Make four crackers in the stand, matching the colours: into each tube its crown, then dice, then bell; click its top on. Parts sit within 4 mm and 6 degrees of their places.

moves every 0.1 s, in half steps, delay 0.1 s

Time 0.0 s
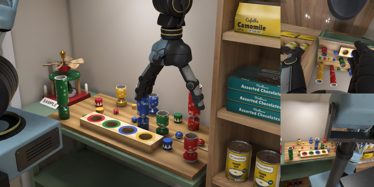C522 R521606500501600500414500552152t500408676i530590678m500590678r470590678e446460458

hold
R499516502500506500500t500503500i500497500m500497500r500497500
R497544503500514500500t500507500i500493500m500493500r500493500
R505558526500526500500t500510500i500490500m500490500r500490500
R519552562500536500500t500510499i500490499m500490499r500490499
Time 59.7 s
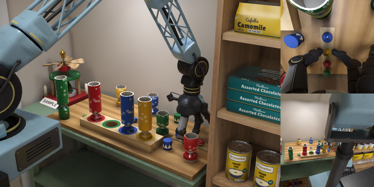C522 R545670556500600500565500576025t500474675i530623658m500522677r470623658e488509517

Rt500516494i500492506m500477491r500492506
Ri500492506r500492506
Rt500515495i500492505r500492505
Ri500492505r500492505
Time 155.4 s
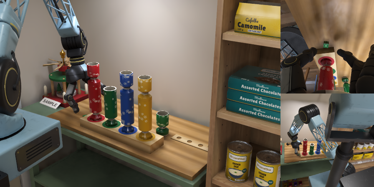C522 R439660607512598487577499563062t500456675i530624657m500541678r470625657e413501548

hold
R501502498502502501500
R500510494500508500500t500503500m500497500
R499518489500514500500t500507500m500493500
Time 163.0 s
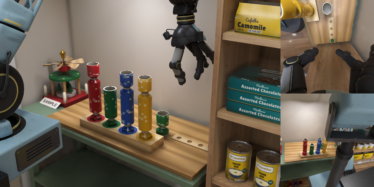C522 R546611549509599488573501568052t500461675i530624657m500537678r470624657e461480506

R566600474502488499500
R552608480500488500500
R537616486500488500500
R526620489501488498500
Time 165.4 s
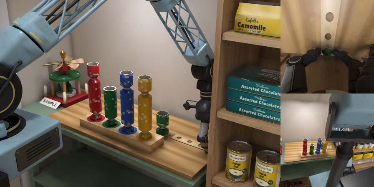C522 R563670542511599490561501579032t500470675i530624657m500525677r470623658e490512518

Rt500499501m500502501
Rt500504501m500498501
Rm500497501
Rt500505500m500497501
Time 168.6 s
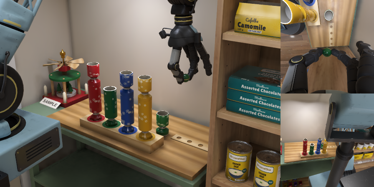C522 R535606553506600494571500570023t500475676i530595677m500521677r470594676e456474501

R385462543503510505500
R380470546503508503500t500511496m500484494
R380478546503508503500
R380484546501508502500
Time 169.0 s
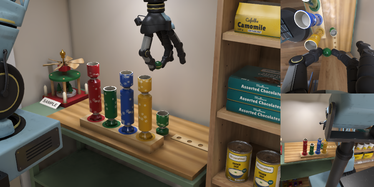C522 R511599562504600496576500565023t500475676i530595677m500521677r470594676e442468497

R380492546501508504500m500483494
R380504546503508505500t500512496
R385526543503508503500
R394550540503506503500
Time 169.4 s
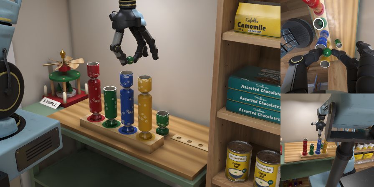C522 R486598572502600498580500560023t500475676i530595677m500521677r470594676e432464495

R413580533503506503500t500510497m500485495
R439598524503506503500t500512496m500483494
R467594511
R486574504502502501500
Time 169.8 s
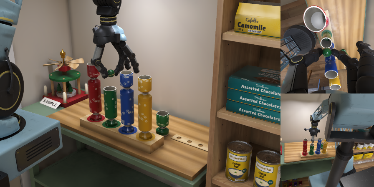C522 R470617578500600499582500557023t500475676i530595677m500521677r470594676e430469505

R498540501502502501500t500511496m500484494
R500514500
hold
Rt500508498m500489497
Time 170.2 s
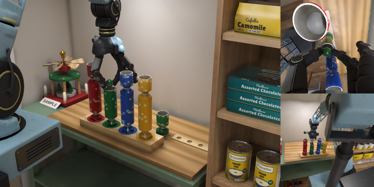C522 R469622578500600500583500556023t500475676i530595677m500521677r470594676e431470508

Rt500505498m500494498
R500502500t500502499m500498499
Rt500500499m500499500
R500502500t500499500m500499500
Rm500500499
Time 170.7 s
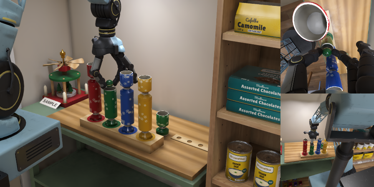C522 R469623578500600500583500556026t500473676i530595677m500523678r470594676e431470508

Rt500499500m500500499
Rt500497500m500503500
Rt500493500i500510495m500508501r500510495
Rt500493500i500517491m500509501r500519489
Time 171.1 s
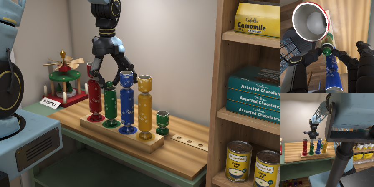C522 R469623578500600500583500556033t500470676i530597676m500526677r470596675e431470508

Rt500495500i500521487r500520488
Ri500517488r500519488
Ri500510492r500513491
Ri500509493r500508494
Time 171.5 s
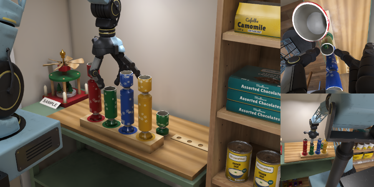C522 R469623578500600500583500556044t500465676i530617664m500532678r470618662e431470508

Ri500505496r500504497
Ri500504496
hold
Rt500499500i500502498m500501500r500502498
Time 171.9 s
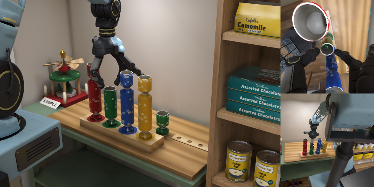C522 R469623578500600500583500556044t500465676i530623658m500532678r470623658e431470508

R500478500t500495500m500505500r500502498
R502452499t500492500m500508500
R520424496501510498500t500490500m500511500
R546410493502522499500t500489500m500511500r500503497
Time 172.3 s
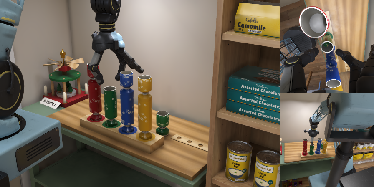C522 R470614578501600500584499554058t500459676i530625657m500539678r470623659e429467503

R578420490502532499500t500488500m500511500
R603440484501536496500
R618460483499540496500t500495500
R622470484499542496500
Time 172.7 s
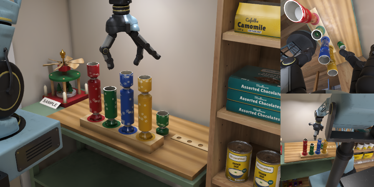C522 R490600575503600501595497532078t500448676i530625657m500550678r470623659e431466498

R620492481502542494500
R618516483502542494500
R598554485500540494500
R574588489500538494500
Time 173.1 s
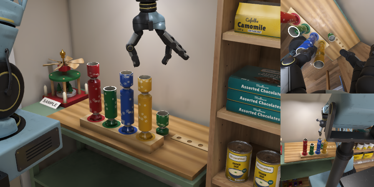C522 R513603571505600500600495502079t500448676i530625657m500550678r470623659e439471505

R544614492500534494500
R522622496500528494500
R507626498499518496500
R500624500
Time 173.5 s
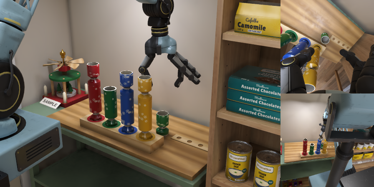C522 R520627570508600498598492482079t500448676i530625657m500550678r470623659e447481519

R496606499
R496580499
R496546499
hold
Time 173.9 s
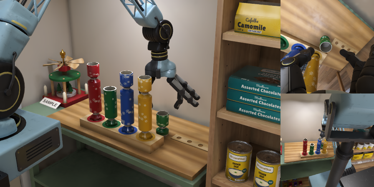C522 R520644570508600498598491481079t500448676i530625657m500550678r470623659e452490526

R500502500
hold
Rt500501500m500499500r500502498
R498518499t500505500m500495500
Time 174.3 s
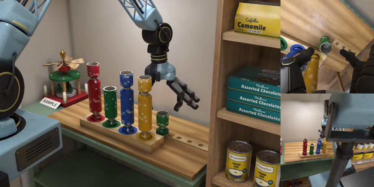C522 R520645570509600498598491481079t500448676i530625657m500550678r470623659e452490526

R498540501t500508500m500492500
R498562501t500511500m500490500
R500570500t500512500m500489500
R501564498t500512500m500488500
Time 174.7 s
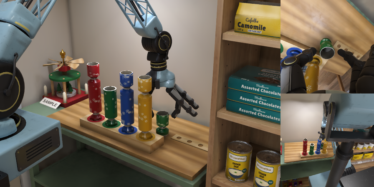C522 R519656571509600498598491482059t500458676i530625657m500540678r470622660e456496531

R500552500t500512500m500488500
R498536499t500512500m500488500
R498520499t500502500m500499500
R501508498t500501499i500497502m500496498r500502498
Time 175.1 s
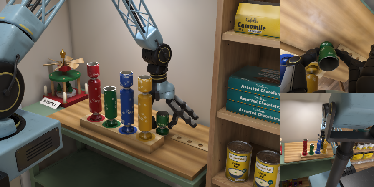C522 R519664571509600498598491481036t500469676i530625657m500528678r470622660e459501534

R500502500t500509497i500493506m500487496r500498502
Rt500512497i500493506m500483496r500494505
Rt500499501i500503498m500503502r500504496
Rt500501500i500504497m500499500r500505496
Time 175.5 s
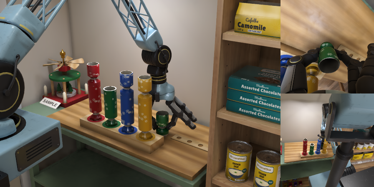C522 R519664571509600498598491481030t500472675i530620661m500524677r470618663e459501534

Rt500504499i500497502m500492498r500502498
Rt500507498i500493506m500486495r500492506
Rt500507498i500492506r500492506
R500498500t500509498i500492506m500487496r500492506
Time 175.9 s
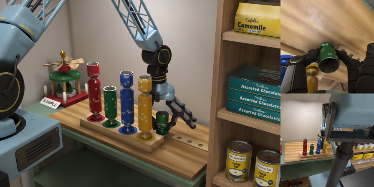C522 R519664571509600498598491481029t500472675i530617664m500523677r470616664e459501534

R500478500i500492506r500492505
R500452500i500492505r500492505
R500418500i500493504r500492505
R500394500500496500500i500496502m500486496r500492505
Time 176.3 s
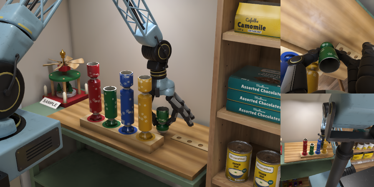C522 R519658571509600498598491482028t500473675i530607670m500524677r470608669e457498533

R502378501500492500500i500494503r500492505
R500376500500488500500i500494503r500492504
R498376501499486502500i500494503
R493376502499484502500i500495503r500496502
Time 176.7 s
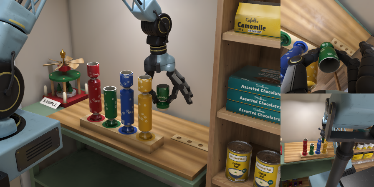C522 R519630571509600500599491489028t500473675i530600674m500524677r470598675e448482519

R487376502500482500500i500495502r500497501
R476380503498482499500
R458386506498480501500
R443396510498480501500
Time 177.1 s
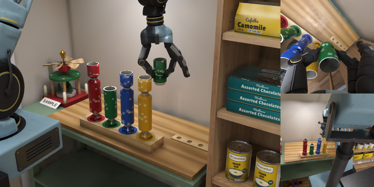C522 R514605571509600501600491502028t500473675i530595676m500524678r470594676e439471506

R419418512499480502500
R400442514500480500500
R386472518500482500500
R380494519498482501500
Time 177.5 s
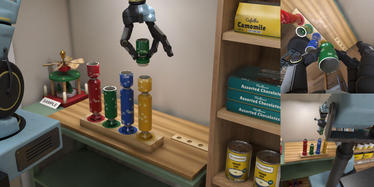C522 R495592574509600502598490516028t500473675i530595676m500524678r470594676e428464495

R382520517498482501500
R389538517499482502500
R413568512499484502500
R444592506499486502500
